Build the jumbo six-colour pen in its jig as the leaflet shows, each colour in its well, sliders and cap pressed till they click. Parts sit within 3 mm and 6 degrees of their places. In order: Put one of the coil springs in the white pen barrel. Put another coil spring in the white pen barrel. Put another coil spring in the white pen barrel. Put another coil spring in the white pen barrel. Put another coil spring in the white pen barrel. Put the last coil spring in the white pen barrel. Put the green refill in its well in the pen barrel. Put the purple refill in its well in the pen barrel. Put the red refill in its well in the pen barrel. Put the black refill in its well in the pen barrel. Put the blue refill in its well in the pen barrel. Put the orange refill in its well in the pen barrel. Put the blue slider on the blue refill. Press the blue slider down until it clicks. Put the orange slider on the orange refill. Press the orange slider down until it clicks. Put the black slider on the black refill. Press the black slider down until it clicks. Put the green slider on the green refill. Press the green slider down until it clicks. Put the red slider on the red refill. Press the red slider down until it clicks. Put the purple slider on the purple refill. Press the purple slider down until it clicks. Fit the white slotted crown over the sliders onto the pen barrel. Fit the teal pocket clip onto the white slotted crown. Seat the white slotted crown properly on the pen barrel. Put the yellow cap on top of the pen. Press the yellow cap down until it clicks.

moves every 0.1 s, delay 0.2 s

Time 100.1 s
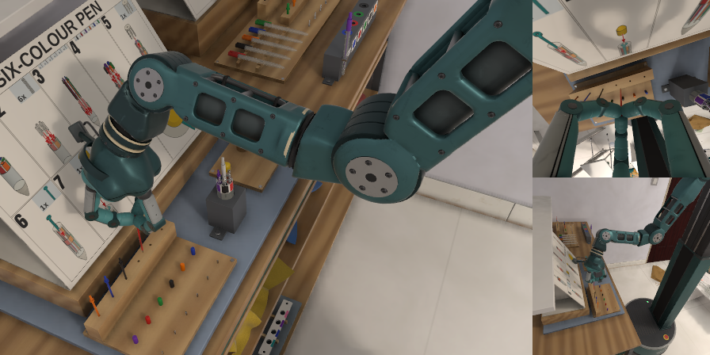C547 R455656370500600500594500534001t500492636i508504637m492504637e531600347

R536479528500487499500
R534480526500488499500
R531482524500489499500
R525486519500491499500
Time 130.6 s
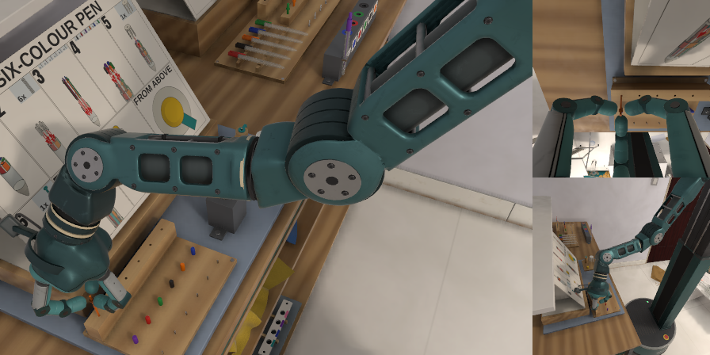C547 R441669344500600500580500560013t500485636i513507637m487507637e518594341

Rt500505500
Rt500505500i495497499m505497499
Rt500505500i495497499m505497499
Rt500505500i496498500
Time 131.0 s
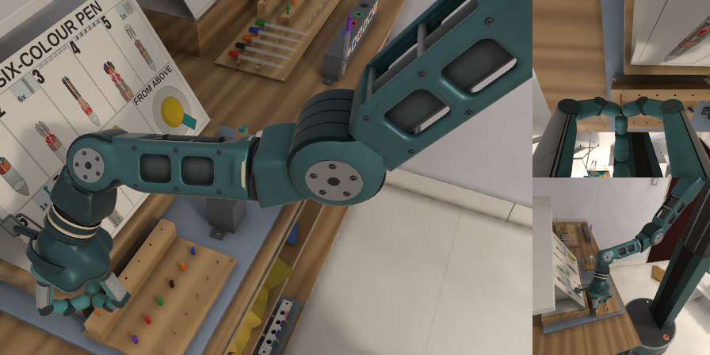C547 R442669344500600500580500560003t500490636i508505637m492505637e518594341

Rt500503497i495497496m505497496
Rt500506494i491495491m509495491
Rt500509491i487493487m513493487
Rt500508492m513493488
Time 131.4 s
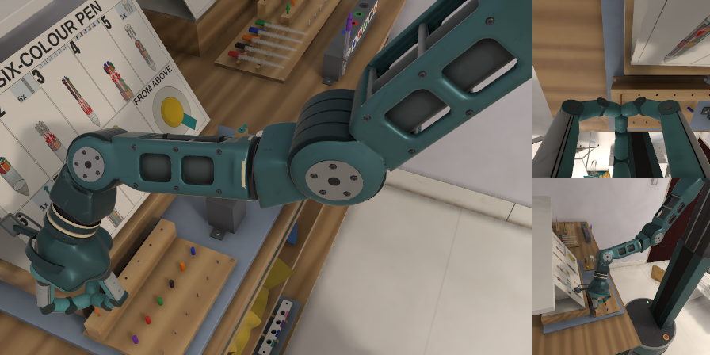C547 R442669344500600500580500560000t500492638i507504638m493504638e518594341

Rt500508493i487493489
hold
hold
hold
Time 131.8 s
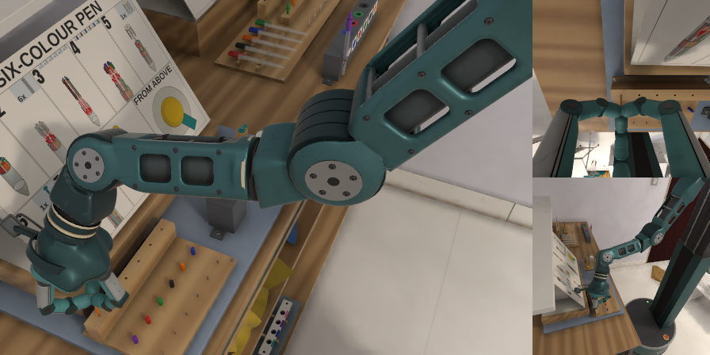C547 R442669344500600500580500560000t500492637i507504637m493504637e518594341

R499497500
R499490500
R500482500500501500500
R502475502500502500500
R508475508500506500500
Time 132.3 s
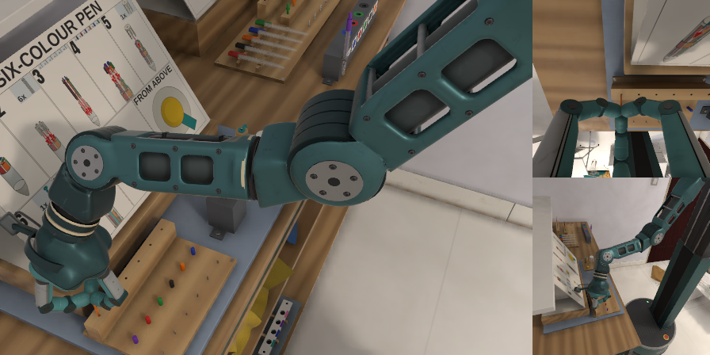C547 R441667344500600500580500560000t500492637i507504637m493504637e519594341

R517481517500512500500
R526486526499517499500
R531488532500519499500
R534489536500519499500
